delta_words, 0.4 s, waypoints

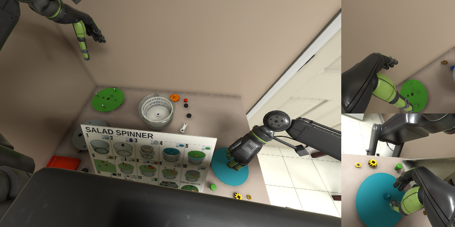R 267 540 126, -1 100 0, -76 -1 -65, 29, tips 15 25 124, 24 69 125, 6 69 125, -10 40 66, -21 39 59. L -277 245 456, 0 100 1, -15 1 -99, 96, tips 15 12 123, 21 -106 124, 4 -106 125, -13 -107 122, -28 -104 102. Base. Head 9 56. Camera 610, 0 83 56, 100 0 0

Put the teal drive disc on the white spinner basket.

R left 1 down 47 near 4 tipaway 0 open 1t500500500i499500501m500500500r500500500l500500500 L right 0 B500500500
